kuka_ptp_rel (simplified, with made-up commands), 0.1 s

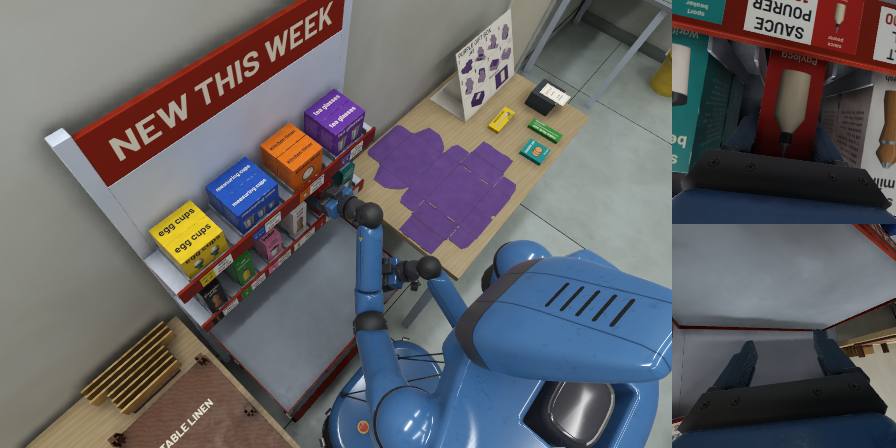R joints 8 -25 143 32 -79 -38, 397 -141 830, 63 44 -64, -57 82 0, 79. L joints -45 43 89 -40 -80 32, 661 -161 1048, 90 0 -44, 0 100 0, 60. Torso joints 538. Base. Camera 191 387 2160, 28 -40 -87, -74 -67 7

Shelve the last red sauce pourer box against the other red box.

L: PTP_REL {A1 0.03, A2 -0.18, A3 0.20, A4 0.19, A5 0.09, A6 0.21}
L: GRIP(73.7)
